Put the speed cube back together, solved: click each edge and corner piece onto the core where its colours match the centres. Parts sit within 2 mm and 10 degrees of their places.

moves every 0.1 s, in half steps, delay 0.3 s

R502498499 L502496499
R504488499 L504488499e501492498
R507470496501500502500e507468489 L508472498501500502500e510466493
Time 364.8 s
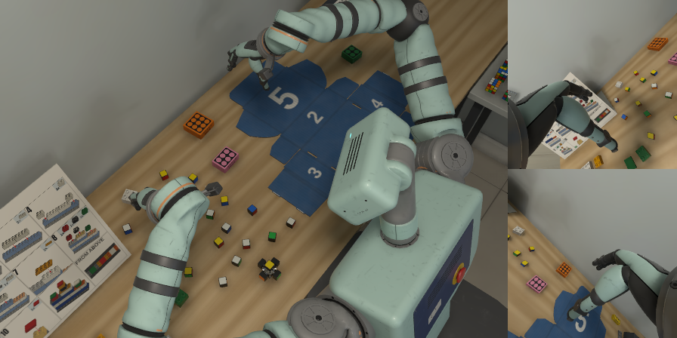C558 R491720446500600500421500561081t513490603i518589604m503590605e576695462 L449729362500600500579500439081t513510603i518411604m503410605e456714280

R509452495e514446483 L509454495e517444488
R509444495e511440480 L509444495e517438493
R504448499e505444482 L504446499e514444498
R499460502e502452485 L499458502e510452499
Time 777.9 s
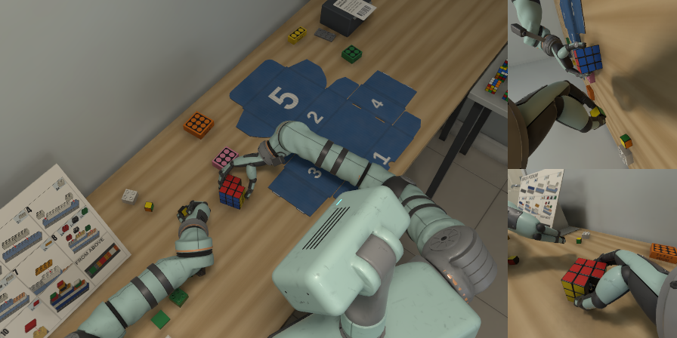C558 R482792414472571435408500539057t512507604i520576605m506576605e578767396 L452784395436560549439500420007t514474604i514448606m505462553e417750301

R498492491546500481500i499498500m499498500
R498494491549500478500t500502500i499496500m500496500
R498494491549498478500i500496500m500496500
R497494490549498478500t500501500m500496500
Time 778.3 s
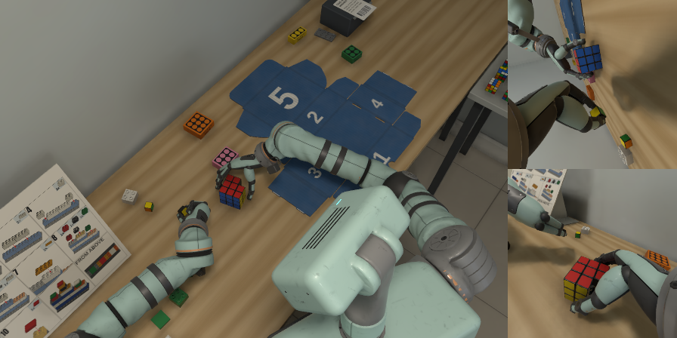C558 R482792414480586452408500539072t513499604i520583605m505583605e580765398 L452784395436560549439500421007t514474604i514448606m505462553e417750301

R497496490549500478500m500498500e476492502
R498496491549500481500
R497496490549500481500
R497496490549500478500
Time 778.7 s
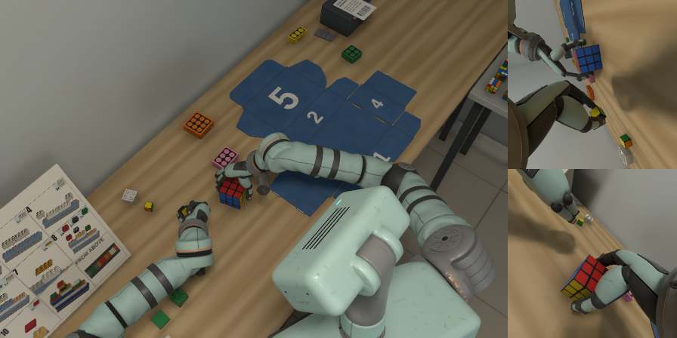C558 R481792414496599488408500539066t513500604i520578605m505579605e578760401 L452784395436560549439500420007t514474604i514448606m505462553e417750301

R498498491549500478500
R498500491549498478500
R497500490548498479500t500502500i500497500m500497500
R498500491545500482500t500508500i500492500m500492500
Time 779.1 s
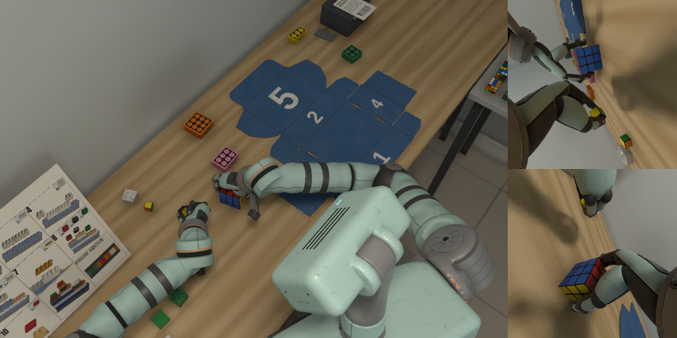C558 R481792413511596526408500539066t513500605i520578605m505578605e572760400 L452784395436560549439500420007t514474604i514448606m505462553e417750301

R499500493540500483500t500512500i500488500m500488500
R501498494527500489500t500511500i500488500m500488500
R500498497515500493500i499497500m500497499
Rt502529496i498489499m500489497
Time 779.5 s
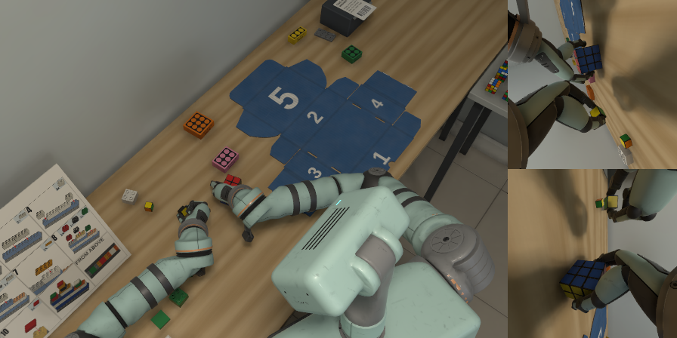C558 R481792413524578558408500539057t513504605i520573605m505574606e564761397 L452784395436560549439500420007t514474604i514448606m505462553e417750301

Rt504547485i498480496m499480493
R502494499t505551481i498475495m499476492
R502488499t505551479i498472493m499473491
R503468497
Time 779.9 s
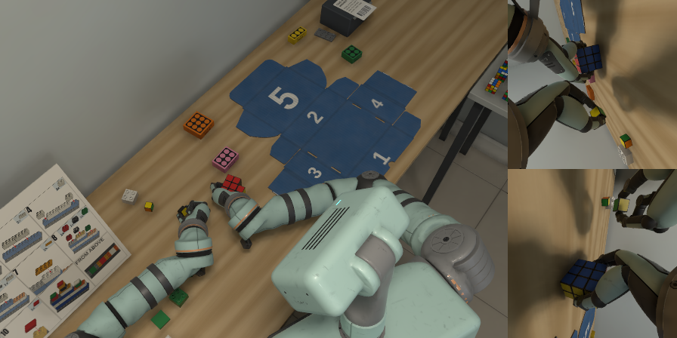C558 R481792413528571565408500539051t513507605i520571605m505571605e561762396 L452784395436560549439500421007t514474604i514448606m505462553e417749301

R503450497e495484509
R502446499
R502452499t504547481i498473494m500475492
R503472500t503543485i498476495m500477493
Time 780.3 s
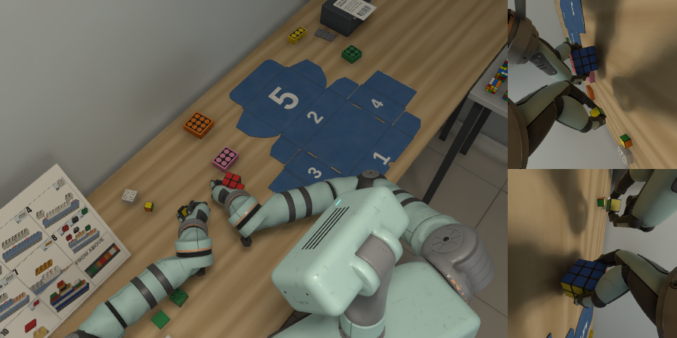C558 R481788412527571565408500539050t513509605i520571605m505571605e561761396 L452785395436560549439500421007t514474604i514448606m505462553e417750301

R502490499t503539488i499478496m500479494
Rt503537490i499479497m500480495
Rt503536490i499480497m500481495
Rt503535491i498481497m499482495
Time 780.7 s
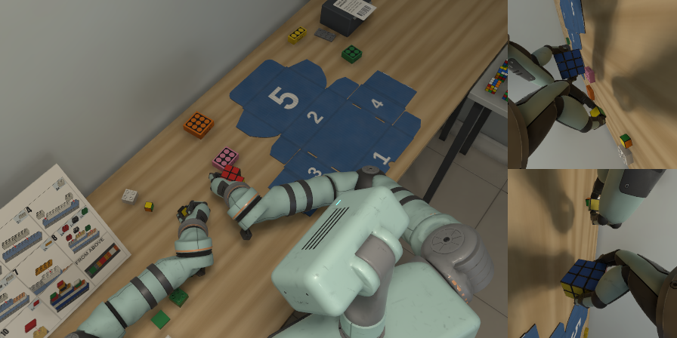C558 R481780413527571565408500539050t512508605i520571605m505571605e560759397 L452784395436560549439500421007t514474604i514448606m505462553e417750301

hold
R504496499t503540488i498479496m499479494
Rt504545485i498476495m499477493
Rt504547482i498474494m499475492
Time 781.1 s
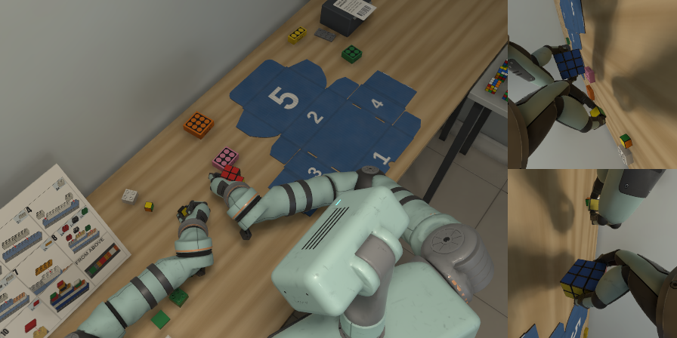C558 R481780413527571565408500539051t513508604i521570605m506571605e560759397 L452784395436560549439500421007t514474604i514448606m505462553e417750301

hold
Rt505547483
Rt505546483i497475495m499476493
R505496496501500507500t505545484i497476495m499477493
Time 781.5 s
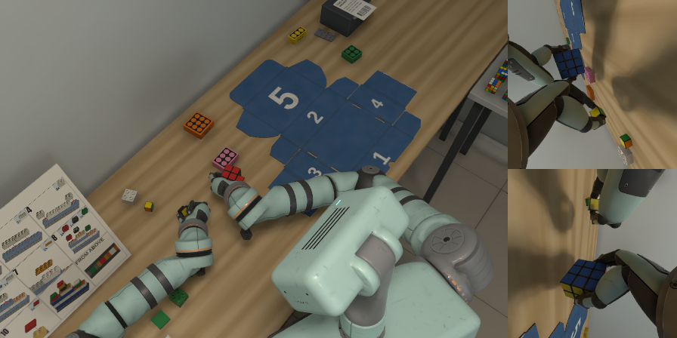C558 R481780413527571565408500539050t512508604i521570605m505571605e560759397 L452784395436560549439500421007t514474604i514448606m505462553e417750301

R508498491502502519500t504543486i498477496m499478494
R511502486501504530500t504541487i499478496m500479494
R515504483500506541500t504540488i499479496
R518506480494506546500t504539489m500480495e550522501
